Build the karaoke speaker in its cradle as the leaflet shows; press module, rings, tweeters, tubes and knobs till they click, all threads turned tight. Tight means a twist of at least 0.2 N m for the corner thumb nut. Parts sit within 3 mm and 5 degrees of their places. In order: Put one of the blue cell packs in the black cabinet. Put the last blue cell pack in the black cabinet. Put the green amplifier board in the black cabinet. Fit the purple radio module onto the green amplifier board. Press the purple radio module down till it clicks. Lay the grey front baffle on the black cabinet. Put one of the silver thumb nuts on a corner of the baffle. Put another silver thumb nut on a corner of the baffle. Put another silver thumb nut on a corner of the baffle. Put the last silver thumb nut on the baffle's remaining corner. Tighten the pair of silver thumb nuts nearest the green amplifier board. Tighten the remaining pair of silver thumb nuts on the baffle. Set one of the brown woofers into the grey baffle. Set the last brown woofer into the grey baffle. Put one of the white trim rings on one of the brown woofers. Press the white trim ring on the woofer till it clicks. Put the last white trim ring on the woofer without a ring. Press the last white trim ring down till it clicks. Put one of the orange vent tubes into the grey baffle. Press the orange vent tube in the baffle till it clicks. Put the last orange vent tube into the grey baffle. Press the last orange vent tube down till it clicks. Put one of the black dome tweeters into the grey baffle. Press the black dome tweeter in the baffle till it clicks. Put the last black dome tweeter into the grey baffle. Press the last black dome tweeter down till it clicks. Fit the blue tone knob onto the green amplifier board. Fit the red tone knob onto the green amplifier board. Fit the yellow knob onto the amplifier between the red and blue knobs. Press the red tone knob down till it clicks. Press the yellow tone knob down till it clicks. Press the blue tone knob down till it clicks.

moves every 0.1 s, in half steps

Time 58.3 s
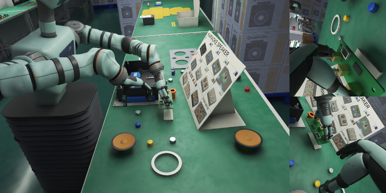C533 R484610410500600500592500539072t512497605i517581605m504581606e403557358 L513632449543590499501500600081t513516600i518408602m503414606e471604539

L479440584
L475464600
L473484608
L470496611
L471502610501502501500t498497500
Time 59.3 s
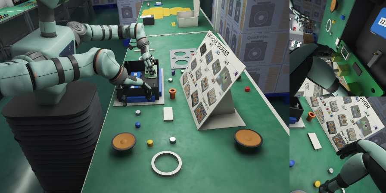C533 R484610410500600500592500539072t512497605i517581605m504581606e402557358 L499625504543590499502501600081t513516600i518408602m503415606e455602592

L485526554
L494554527
L497566509
L499558501
L499538501500502500500
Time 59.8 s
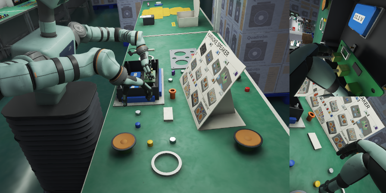C533 R484610410500600500592501539072t512497605i517581605m504581606e403557358 L498639511543590499502500600081t513516600i518408602m503415606e448608598

L496514502
hold
hold
hold
L500510500501498496500e497518494
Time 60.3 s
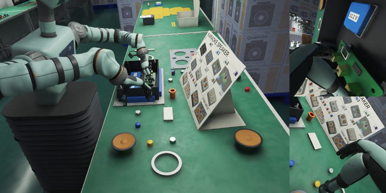C533 R484610410500600500592500539072t512497605i517581605m504581606e403557358 L497641511543590498503500600081t513516600i518408602m503415606e447610598

L503520500501496493500
L501516501
L499510501
L497510500
L497508500
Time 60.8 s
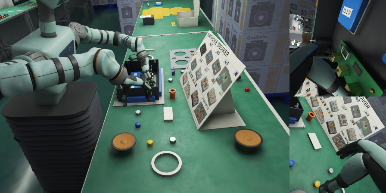C533 R484610410500600500592500539072t512497605i517581605m504581606e403557358 L498646511545589500501500600081t512516600i518408602m503415606e445614597

L499504501
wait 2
Lt500499501i500502501m501502500
Lt501500500i500501500m500500501
Lt500501499i500499499m500499500
Lt499501499i500498499m500499500
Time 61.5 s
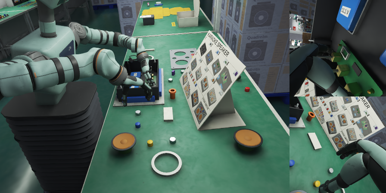C533 R484610410500600500592501539072t512497605i517581605m504581606e403557358 L498646511545589500501500600081t513518599i517407601m503413606e445614597

Lt498502499i500497499m500498500
Lt498503499i500497499m500497500
Lt501507496i500493495m500488494
Lt499505497i500494496m501485491
Lt502501499i500496498
